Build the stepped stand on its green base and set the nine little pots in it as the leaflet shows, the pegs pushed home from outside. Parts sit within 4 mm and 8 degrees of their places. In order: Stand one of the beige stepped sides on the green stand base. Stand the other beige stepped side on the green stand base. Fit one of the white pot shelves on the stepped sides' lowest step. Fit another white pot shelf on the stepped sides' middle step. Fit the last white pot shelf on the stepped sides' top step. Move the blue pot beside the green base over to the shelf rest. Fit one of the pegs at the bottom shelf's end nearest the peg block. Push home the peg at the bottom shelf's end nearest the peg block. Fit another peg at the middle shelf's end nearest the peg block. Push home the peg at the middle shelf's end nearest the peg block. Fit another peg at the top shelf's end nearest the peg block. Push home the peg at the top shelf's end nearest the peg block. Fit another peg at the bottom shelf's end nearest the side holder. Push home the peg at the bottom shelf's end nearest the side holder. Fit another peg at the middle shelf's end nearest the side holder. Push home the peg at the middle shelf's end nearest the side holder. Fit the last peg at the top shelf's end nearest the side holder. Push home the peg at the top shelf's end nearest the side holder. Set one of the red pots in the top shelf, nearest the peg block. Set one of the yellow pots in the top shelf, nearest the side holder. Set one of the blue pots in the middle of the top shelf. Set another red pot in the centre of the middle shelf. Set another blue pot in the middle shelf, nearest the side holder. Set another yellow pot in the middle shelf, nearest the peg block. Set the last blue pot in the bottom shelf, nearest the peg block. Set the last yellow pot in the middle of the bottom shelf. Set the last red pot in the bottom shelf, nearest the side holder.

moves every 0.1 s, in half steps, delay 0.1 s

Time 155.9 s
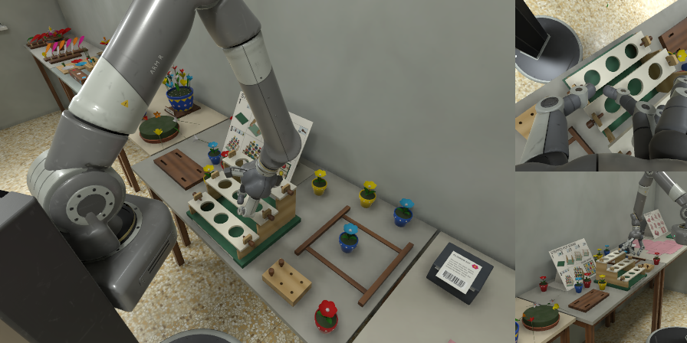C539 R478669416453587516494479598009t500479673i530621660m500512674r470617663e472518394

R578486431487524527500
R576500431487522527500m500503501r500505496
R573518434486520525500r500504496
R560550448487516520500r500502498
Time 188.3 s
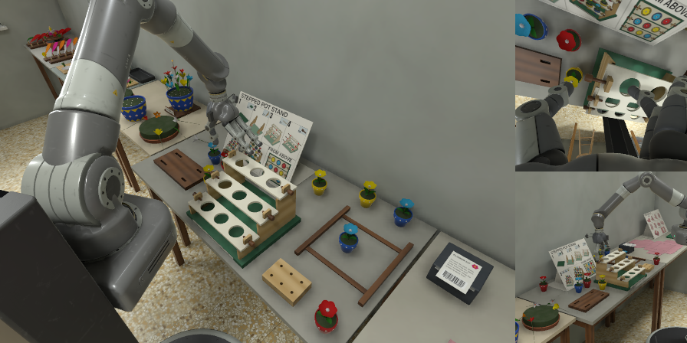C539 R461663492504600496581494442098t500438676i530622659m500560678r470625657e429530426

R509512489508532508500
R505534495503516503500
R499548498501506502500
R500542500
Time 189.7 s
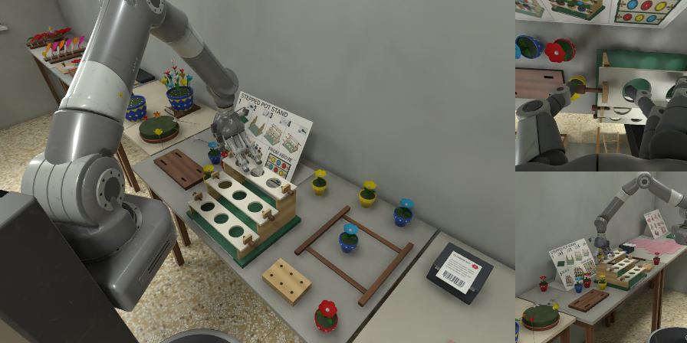C539 R463673489499600501568502426083t500445676i530624658m500552678r470625657e434532427

R505500495t500496500m500497500
R505500496t500503500i500497502m500489499r500499501
R505500496t500517499i500493506m500481497r500495504
R505500495t500524497i500493506m500466491r500492507
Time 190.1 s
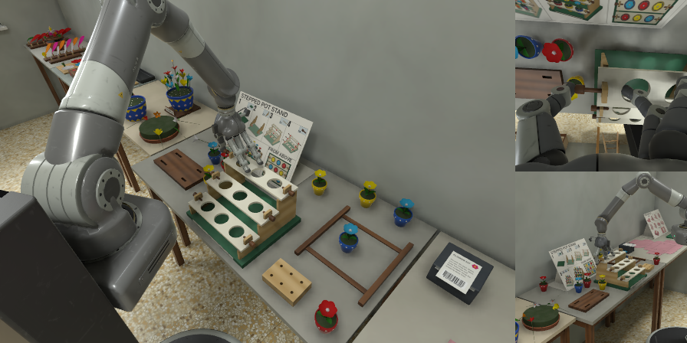C539 R464673488499600501568502426079t500443676i530623658m500546678r470624658e435532427

R505498495t500524497i500492506m500466491r500492506
R503498497t500526495i500492506m500463489r500492506
Rt500527495i500492506m500466490r500492506
R502498499t500526494i500492505m500467489r500492505
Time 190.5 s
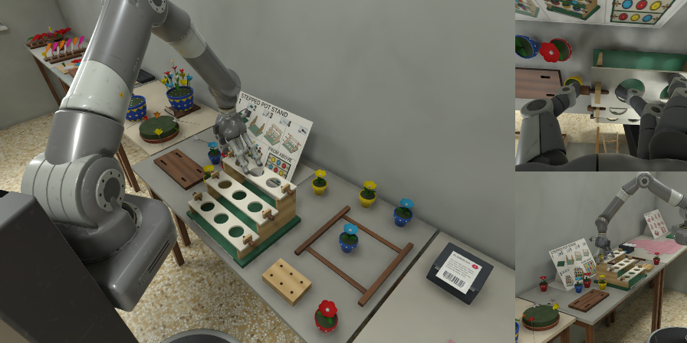C539 R465673487499600501568501426054t500456675i530614665m500533677r470615665e435532427

R500498500t500525495i500492505m500467489r500492505
Ri500492505r500492505
Rt500524495i500492505m500466488r500492505
Rt500523495i500492505r500492505
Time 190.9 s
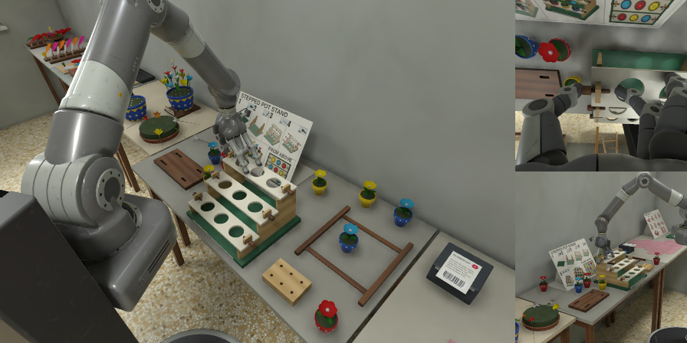C539 R465673487499600500568501426053t500457675i530611667m500534678r470611668e435532427

Ri500492505m500466488r500492505
Rt500512498i500496502m500482495r500496502
Rt500501500i500501499m500500499r500501499
Rt500499500i500501499m500501500r500501499
Rt500497500m500502500
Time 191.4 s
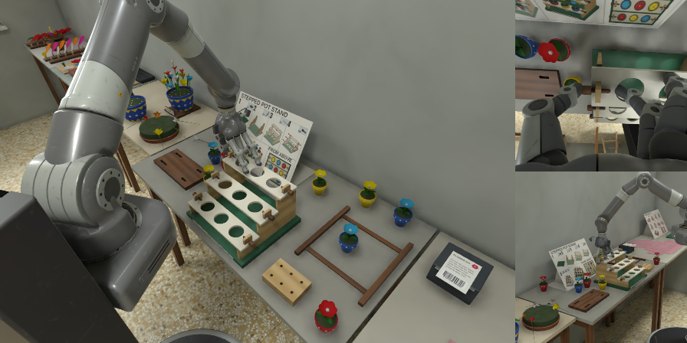C539 R465673487500600500568500426056t500456675i530610667m500536678r470610668e434532427

Rt500496500m500502500
Rt500492500i500502499m500510500r500502499
Ri500506496m500511499r500507495
Rt500497500i500513491m500508500r500508494
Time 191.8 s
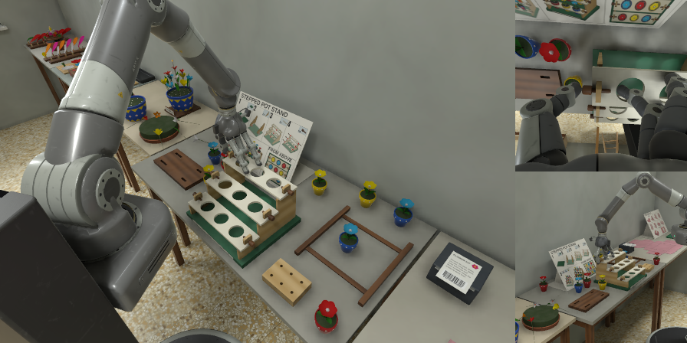C539 R465673487499600501568501426067t500451676i530612667m500541678r470612667e435532427

Rt500501500i500512491r500511491
hold
R500490500i500502498
R500472500
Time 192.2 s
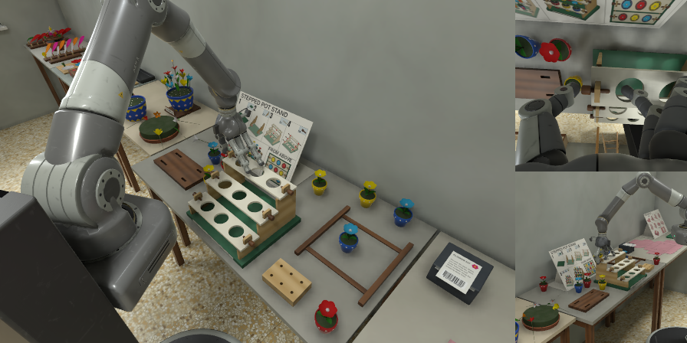C539 R465673487499600501568502426074t500450676i530624658m500547678r470623658e435532427

R500460500
R500460500i500503498
R499474498500500500500
R500488500i500502498
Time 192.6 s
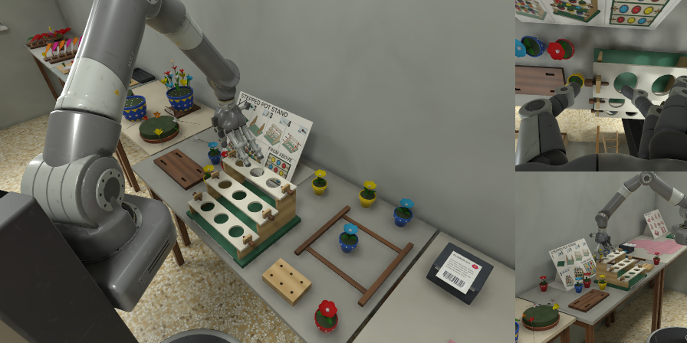C539 R465665487499600501568502426073t500450676i530623658m500547678r470624657e434527424

R500498500
hold
hold
R497484490t500501500m500499500
R495466481t500507500i500497502m500490499r500498502
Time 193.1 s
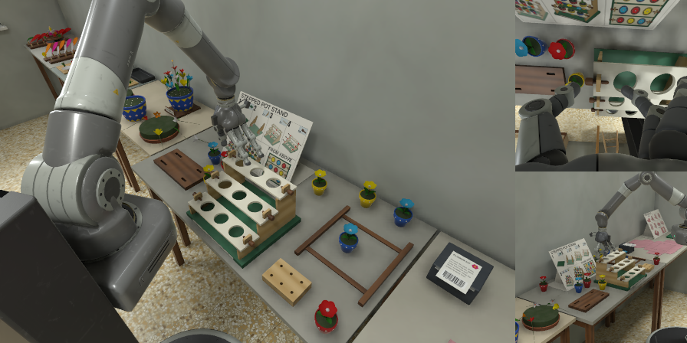C539 R465664487499600501568502426073t500450676i530625657m500547678r470624657e434526423

R493454473t500503500i500500499m500497500r500501500
R489452468t500507500i500499501m500491499r500499501
R487442460t500515498i500496503m500480496r500494505
R485432454t500501500i500501499m500501500r500501499
